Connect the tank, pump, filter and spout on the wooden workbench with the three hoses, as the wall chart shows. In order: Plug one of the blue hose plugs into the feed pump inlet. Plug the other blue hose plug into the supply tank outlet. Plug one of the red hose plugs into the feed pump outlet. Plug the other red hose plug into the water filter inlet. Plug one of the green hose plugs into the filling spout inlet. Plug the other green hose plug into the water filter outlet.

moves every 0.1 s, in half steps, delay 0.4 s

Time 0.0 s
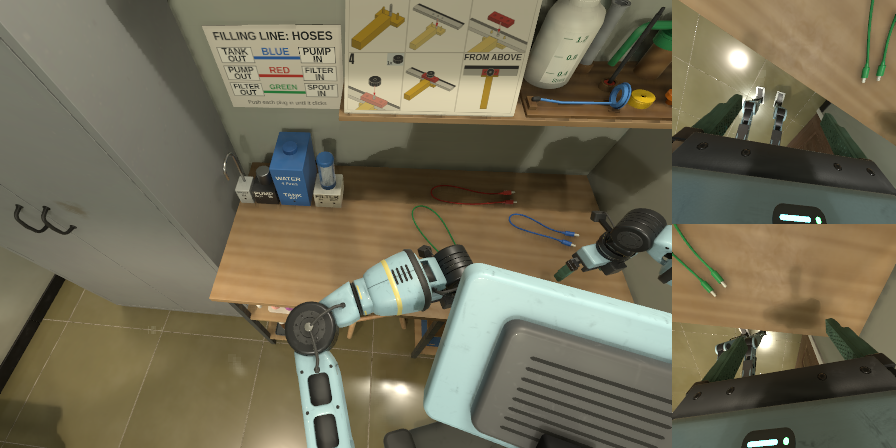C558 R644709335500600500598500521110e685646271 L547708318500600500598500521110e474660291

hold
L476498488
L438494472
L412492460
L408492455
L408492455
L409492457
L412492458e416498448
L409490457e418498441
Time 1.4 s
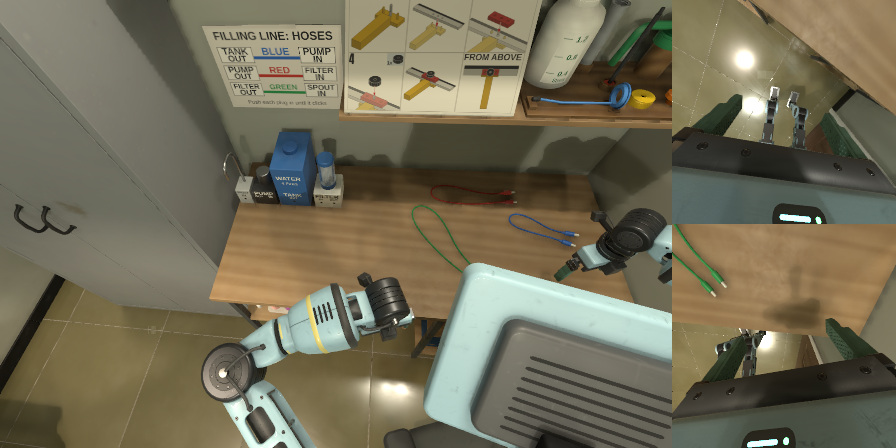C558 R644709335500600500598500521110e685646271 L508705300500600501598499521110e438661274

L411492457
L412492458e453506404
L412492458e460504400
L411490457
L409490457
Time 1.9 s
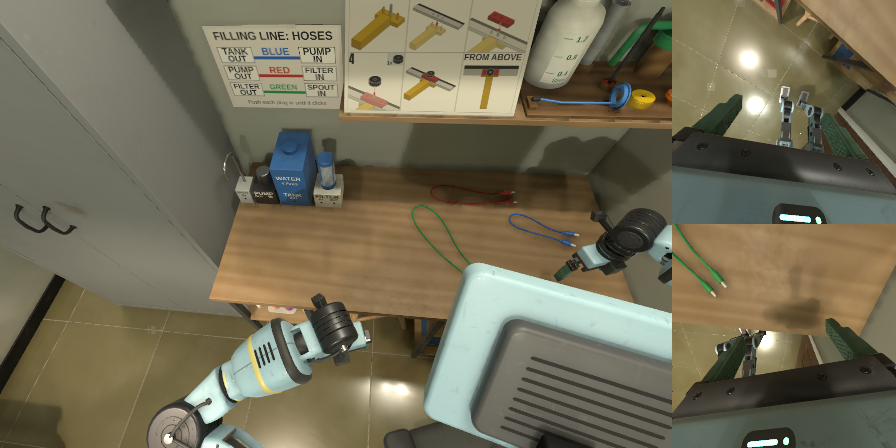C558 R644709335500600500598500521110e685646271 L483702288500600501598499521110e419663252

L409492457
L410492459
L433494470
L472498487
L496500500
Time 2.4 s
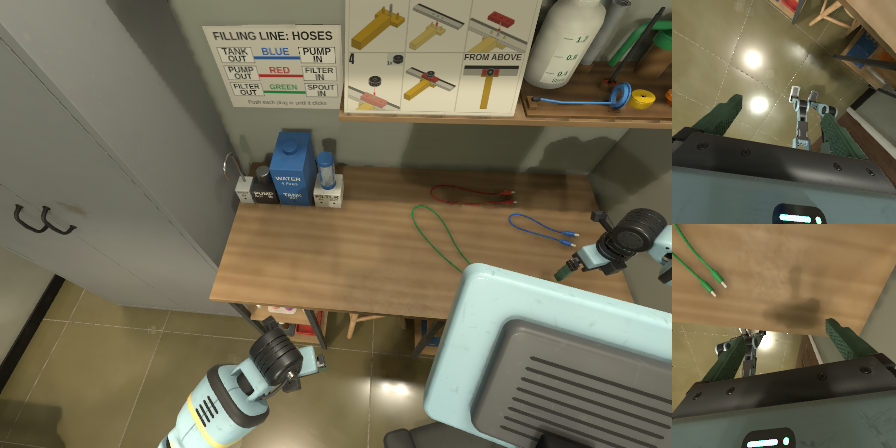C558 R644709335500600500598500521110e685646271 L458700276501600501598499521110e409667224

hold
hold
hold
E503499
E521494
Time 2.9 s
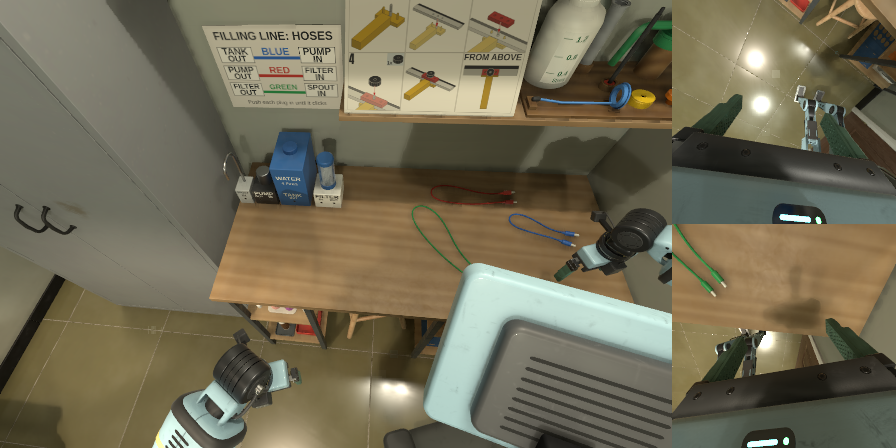C558 R644709335500600500598500521110e685646271 L447699271500600500598500521110e407669209

E550486
E578478
E590475
E579478
E551486
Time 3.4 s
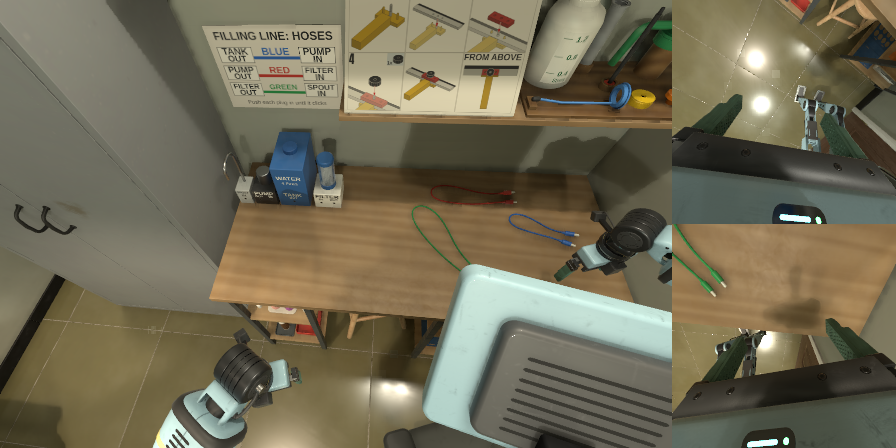C558 R644709335500600500598500521110e685646271 L447699271500600500598500521110e408669209

hold
hold
hold
hold
hold
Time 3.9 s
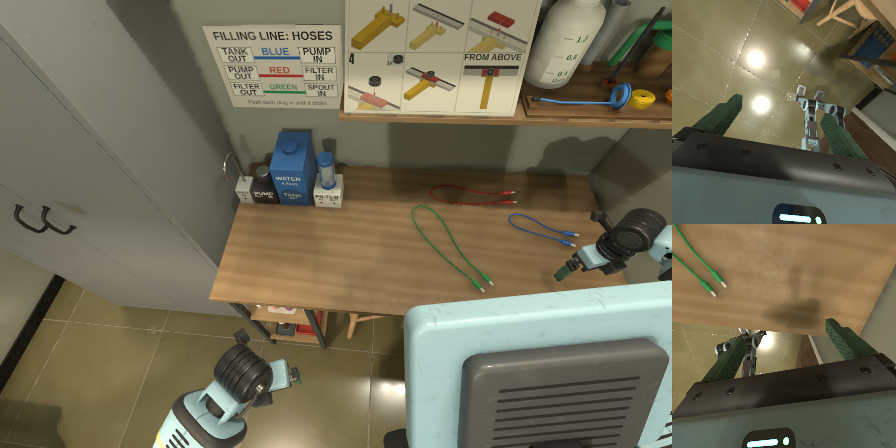C558 R644709335500600500598500521110e685646271 L447699271500600500598500521110e408669209

hold
B501501499
B506504496
B516511490
B526518484
B535524479
B542529475
B546531472
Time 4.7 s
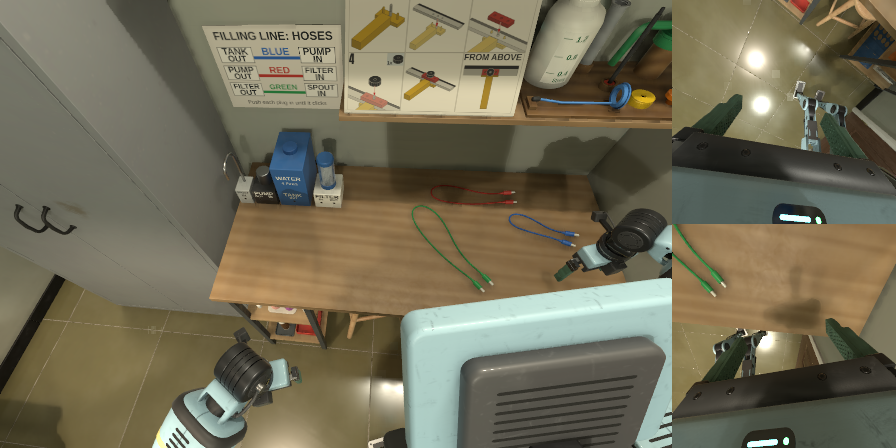C558 R644709335500600500598500520110e683646271 L447699272500600501598500520110e405669214

B547531471
B545530473
B541528475
B534523479
B525517484
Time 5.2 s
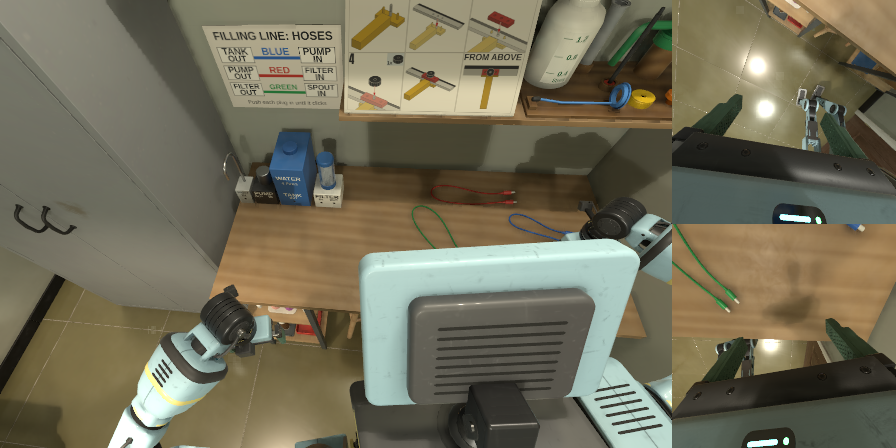C558 R637709344500600500599500512110e672646276 L435699297500600500599500513110e390669240

L504498496 B514510491
hold
hold
hold
hold
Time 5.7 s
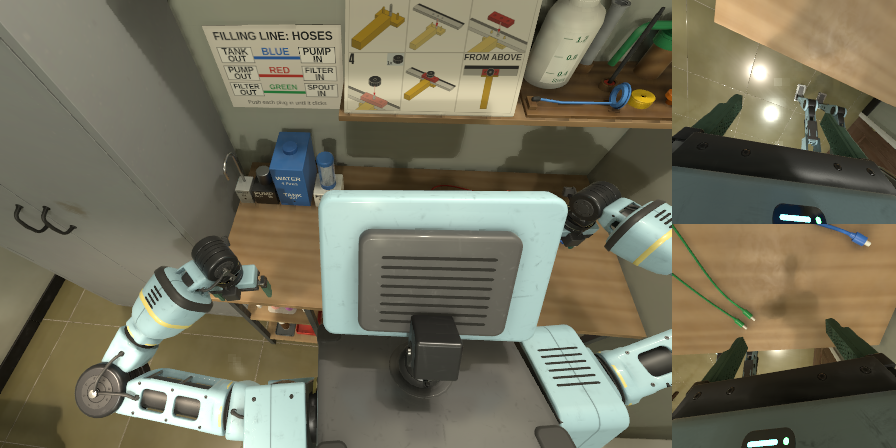C558 R630709355500600500600500503110e659646284 L425699327500600500600500503110e375669274

hold
hold
hold
hold
hold
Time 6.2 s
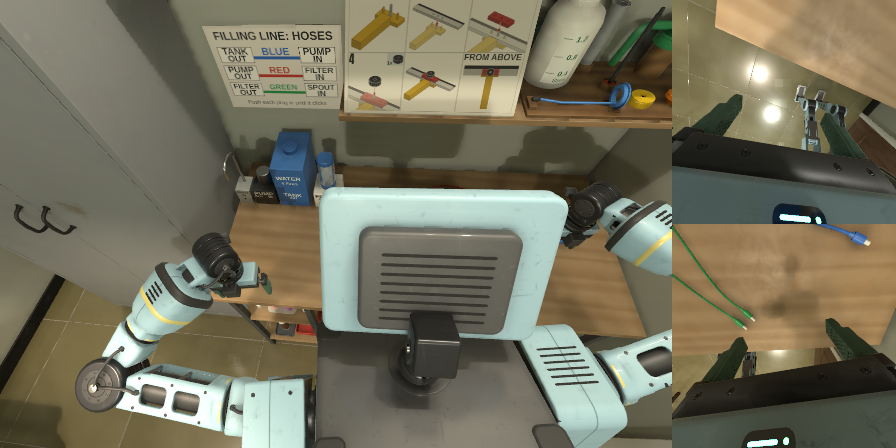C558 R631709355500600500600500503110e660646284 L426699326500600500600500503110e375669273

R505500506502500500500
R509500511506500497500
R515500515510498497500
R520500520514498497500e503502490
R527498528516498495500e503500490
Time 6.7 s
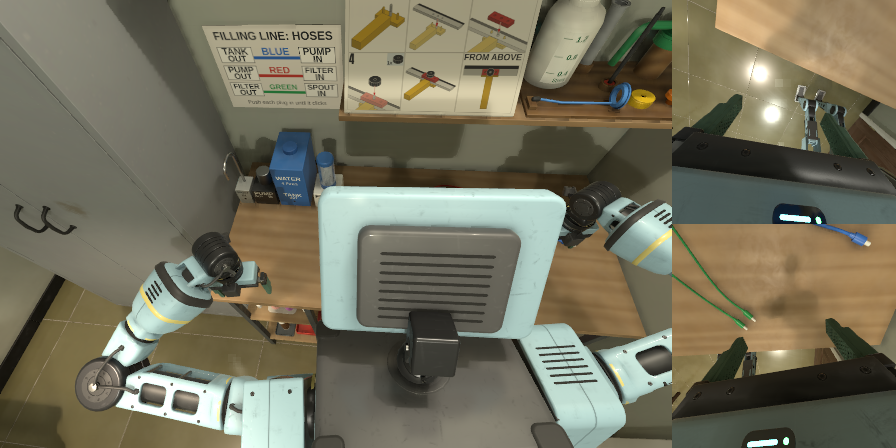C558 R630709355500600500600500503110e659646284 L425699326500600500600500503110e375669273

R533496533519498492500e503504490
R537496537523496492500e505508488
R544494540525494490500e507510485
R548488546529494487500e507510483
R553486549531492485500e508514481
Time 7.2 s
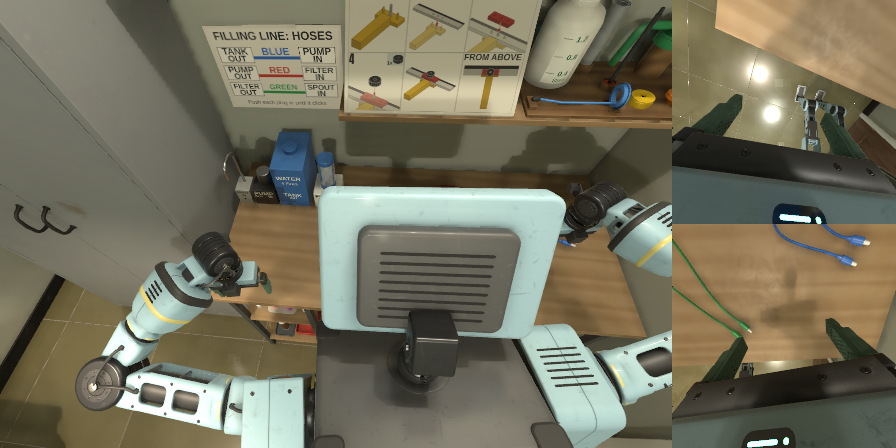C558 R636709361504599512600495504110e660647282 L425699327500600500600500503110e375669273

R557482551533490483500e508516481
R561476553534490481500e508516481
R561472551536488477500e508520481
R559466551536484475500e508522481
R557464549536482471500e508524481
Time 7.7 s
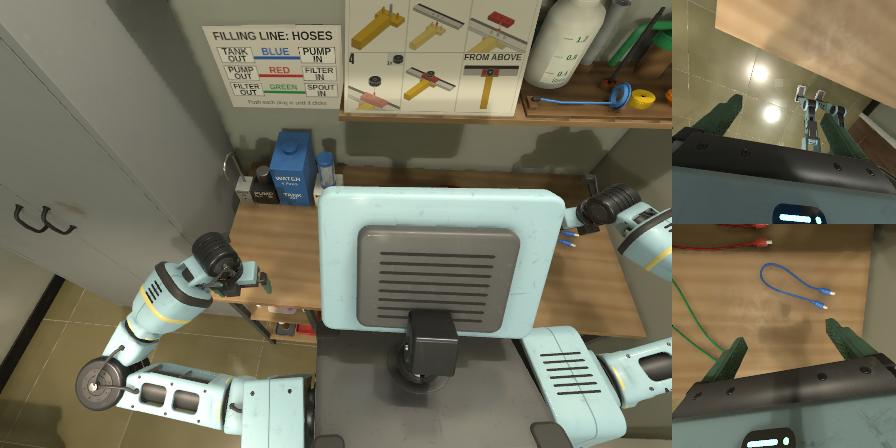C558 R647707371512593534599484507110e662649278 L425699326500600500600500503110e375669273

R555460549535480467500e507524487
R548456546535478465500
R540456543535474463500
R532454541534472457500e507532489
R520456538532470453500e507538491
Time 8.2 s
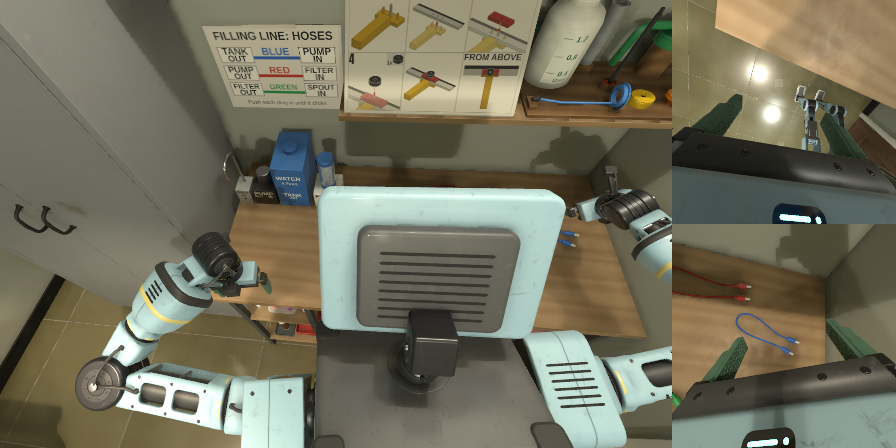C558 R664699385524573565591460512110e664655274 L425699326500600500600500503110e375669273

R505460534530468451500e506536495
R491464531528466449500e504534498
R476468528525464447500e503532506
R462478526523462444500e503532508
R450486523521460442500
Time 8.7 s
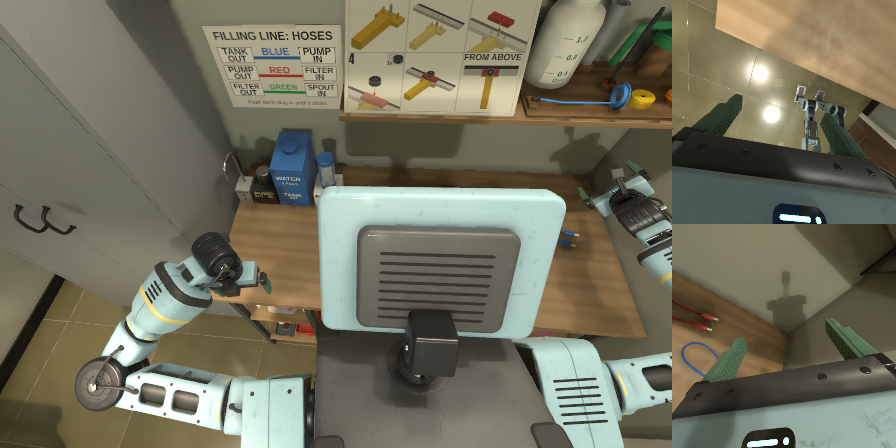C558 R674686398523535591561422514110e666664271 L425699327500600500600500503110e375669273

R437500518517458440500
R425512515515454438500
R417524510514452436500
R414536502512452435500e498526524
R413548496508450435500e498514526
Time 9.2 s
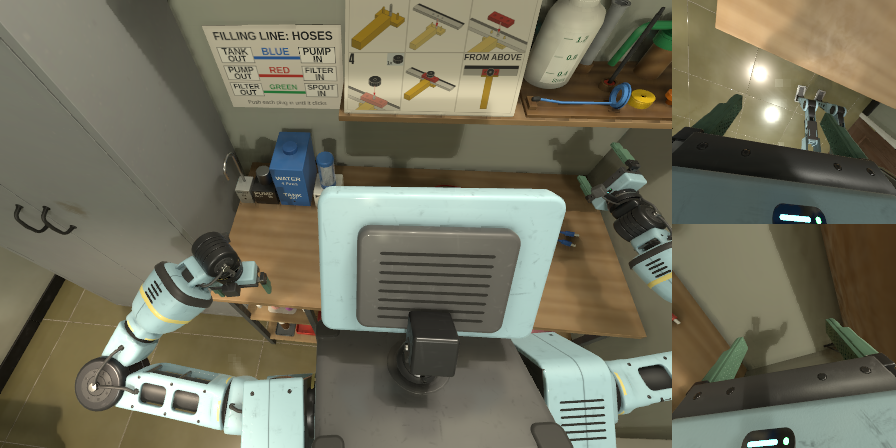C558 R666680404502509600514401509110e666671272 L425699326500600500600500503110e375669273

R415558490506448435500
R414574484504444429500
R426584479500446432500e493508533
R443586473498448434500e493502531
R461586467496448434500e493500529
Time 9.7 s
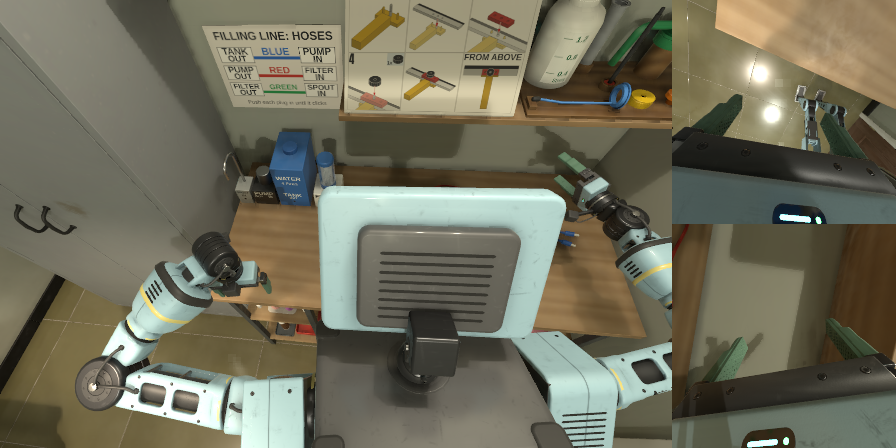C558 R641689406459511590452413488110e665678280 L425699327500600500600500503110e375669273

R477590464492450436500e491498533
R495584464490452437500e491492531
R511578463488454437500e491490529
R527572463484456437500e489492531
R543558464483462441500e490488527
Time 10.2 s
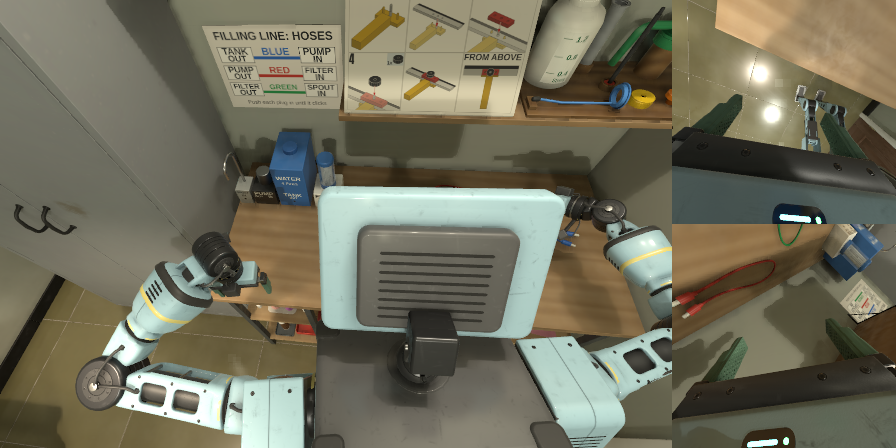C558 R625710399437543564424452457110e664680287 L425699327500600500600500503110e375670273

R555548465481464442500e490484525
R563534468481466443500e490482525
R570518474481470445500e490482523
R574508475481474447500e490482523
R574498479482476451500e490478521
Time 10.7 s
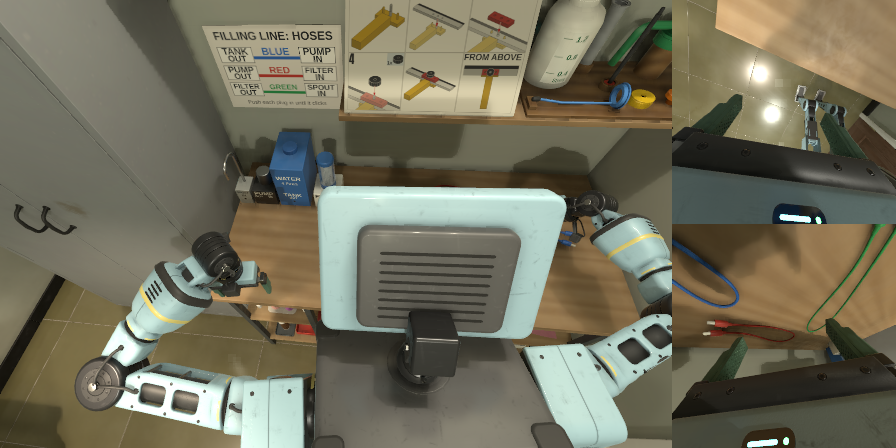C558 R630730389454583532431489428110e661677295 L425699327500600500600500503110e375669273

R573490485484476455500
R567484490484478459500
R564478492486478461500
R558476495487480465500e491480515
R552474497487482469500
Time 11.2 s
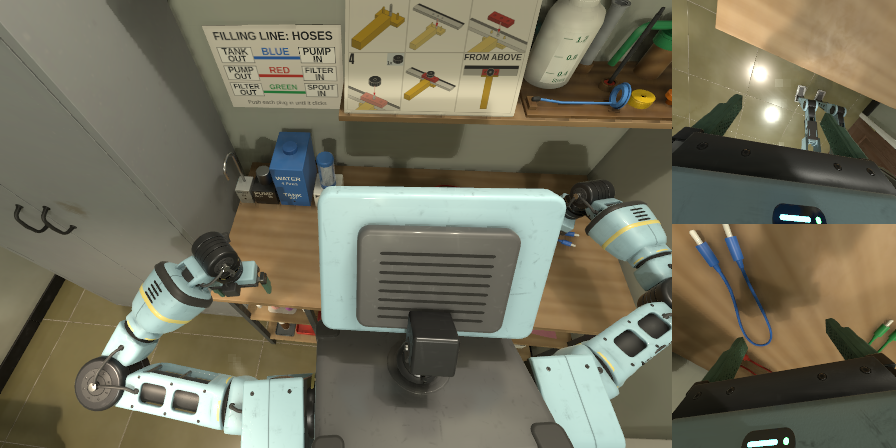C558 R652734381499600506456505411110e658671302 L425699327500600500600500503110e375669273

R544472500490482473500
R538476501490486479500
R532478501490488481500
R526482500493490485500
R518486500495494488500
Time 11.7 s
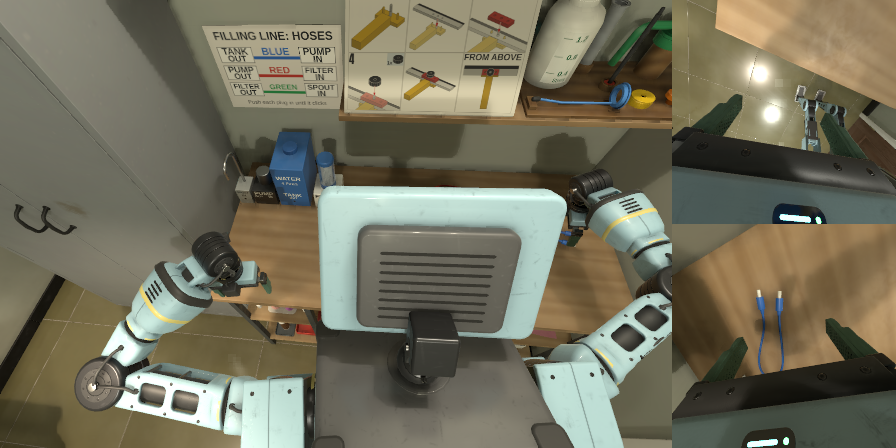C558 R667728380529596497474505404110e656668305 L425699327500600500600500503110e375669273

R512490501497496492500
hold
hold
hold
R502520524497514494460
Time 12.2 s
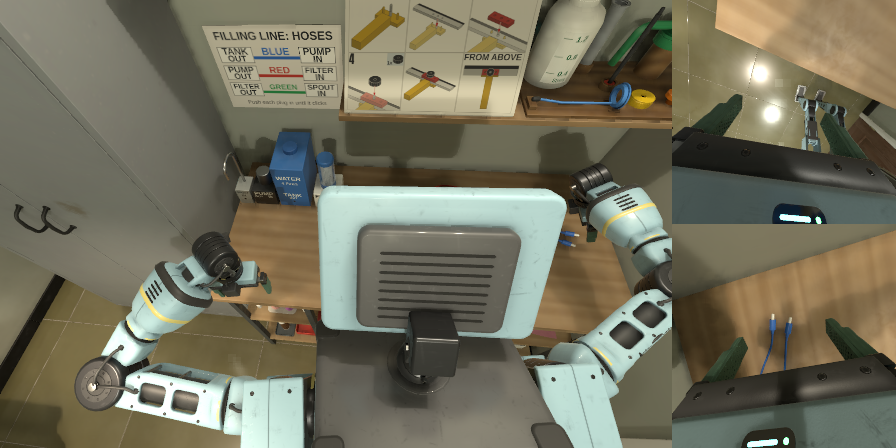C558 R675722380545589493485500401110e655666306 L425699327500600500600500503110e375669273

R504540548497526486460e443504585
R500548548497526486460e439516584
R501546534497520490460
R502548518499510494460
R501544508500504498466
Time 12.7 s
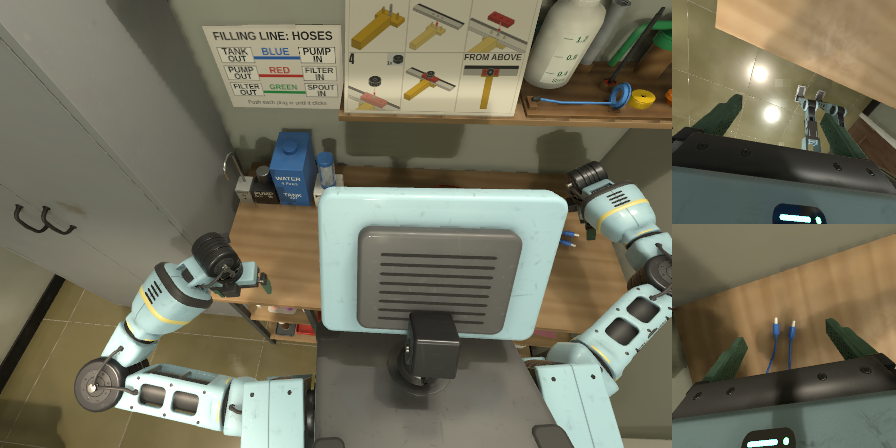C558 R676725383548587489479500402103e653666310 L425699326500600500600500503110e375669273

R500528502
hold
hold
hold
hold
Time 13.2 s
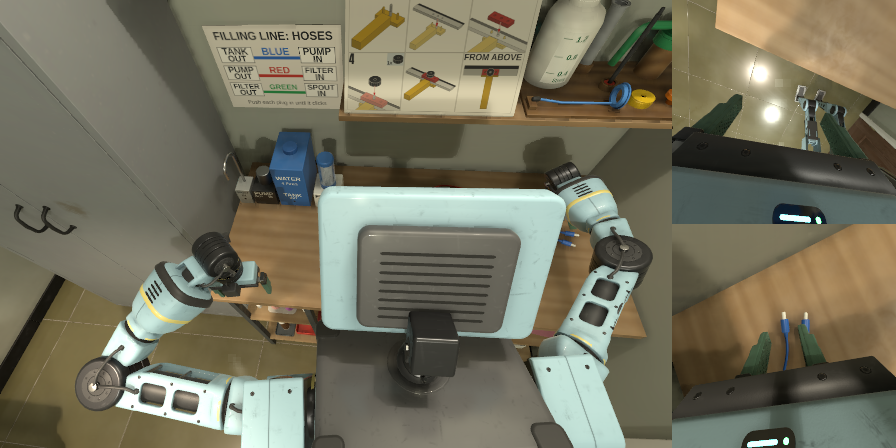C558 R676737390552583481467499406034e640673325 L425699326500600500600500503110e375669273

hold
E491504
E467515
E435529
E406543
E391550
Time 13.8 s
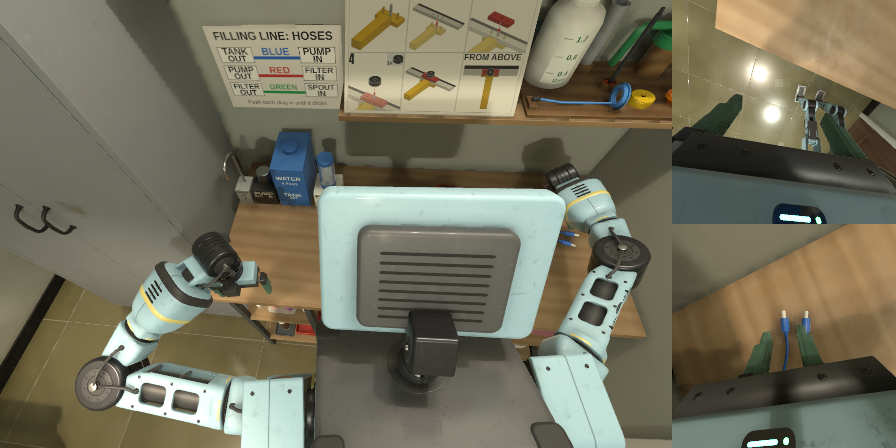C558 R676737390552583481467500406034e640673325 L425699327500600500600500503110e375669273

E395548
E420536
hold
hold
hold
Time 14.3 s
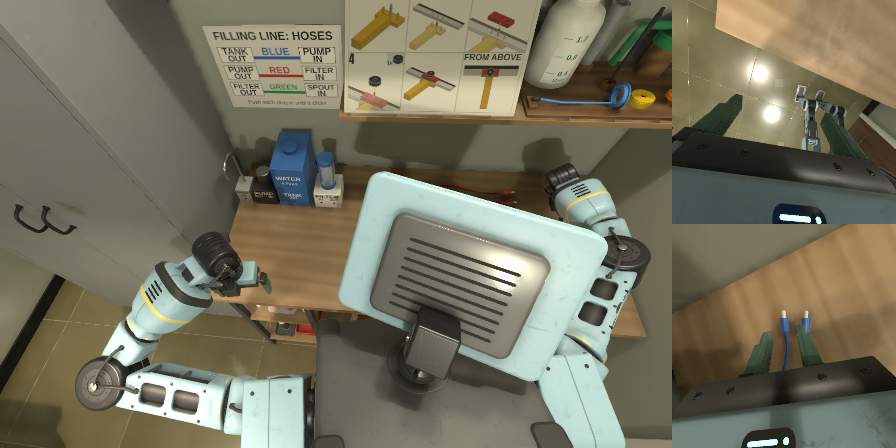C558 R676737390552583481467500406034e640673325 L425699327500600500600500503110e375669273

hold
hold
hold
hold
R514516495498506491500
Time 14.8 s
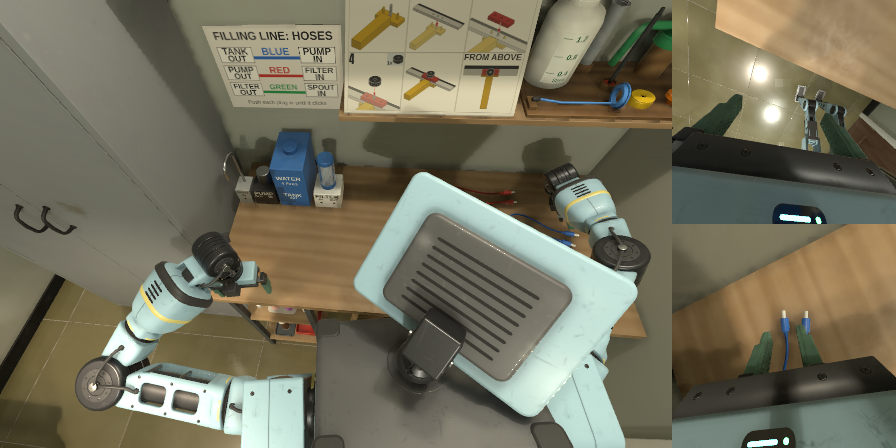C558 R676737390552583481467500406034e640673325 L425699327500600500600500503110e375669273

R527532492494514484500
R530542492493514483500
R524544495494512484500
R516550497496508490500
R507554499
R503546500
R500532500
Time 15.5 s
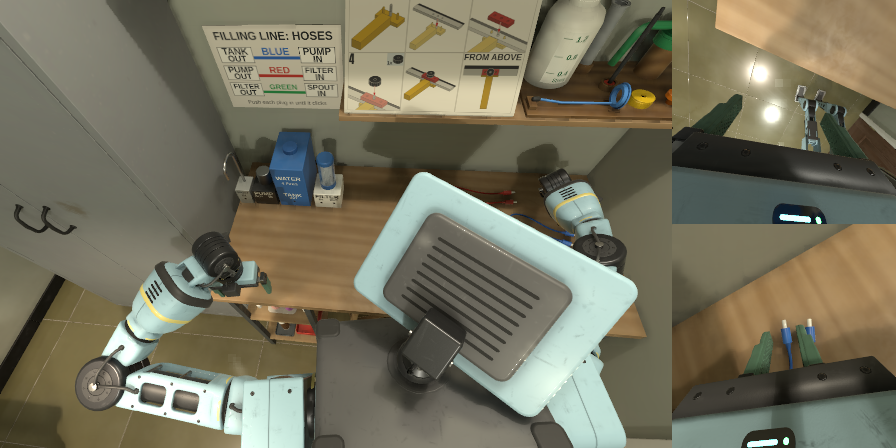C558 R681744388559576473459500409034e635679329 L425699327500600500600500503110e375669273

R500516500
R500514500500500500466
hold
hold
hold
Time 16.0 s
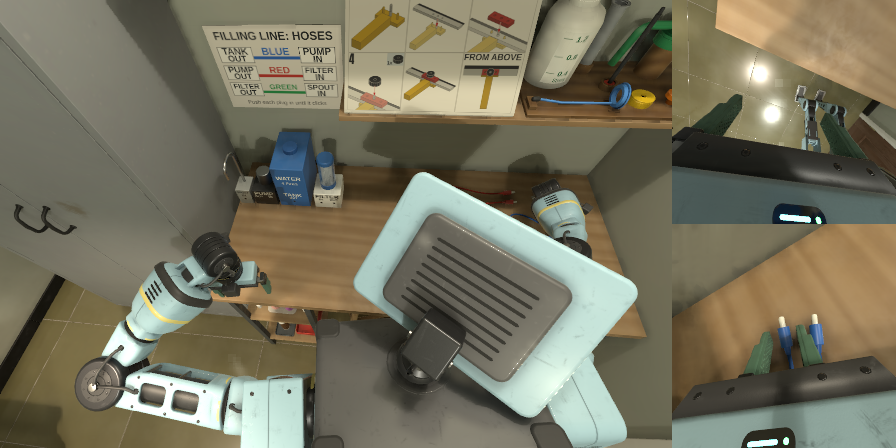C558 R683754388561574471457501410034e625690334 L425699326500600500600500503110e375669273

hold
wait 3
R503482500
R503452500501498502500
R500434494501492502500
R494438487498484501500
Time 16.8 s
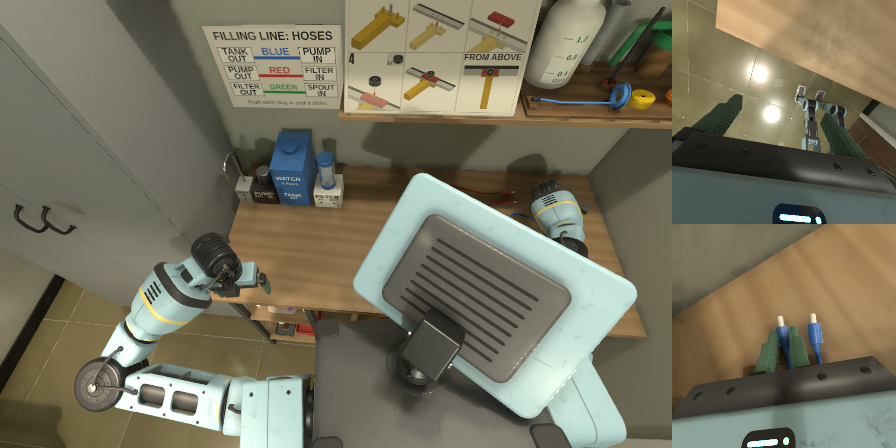C558 R682754388561574470456500410015e625690335 L425699326500600500600500503110e375669273

R494440484500480500500
R493446480500472500500
R490452477500464500500
R488450474500460500500
R482440468500452500500
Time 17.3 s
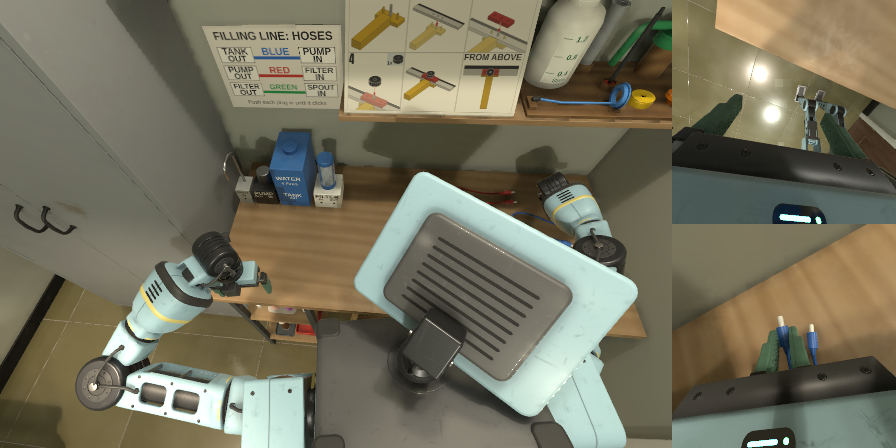C558 R682742387562574475462500407015e637678328 L425699327500600500600500503110e375669273

R480432462499444498500
R476432455500442497500
R474436449500442494500
R470442441502442493500
R466446434503442492500
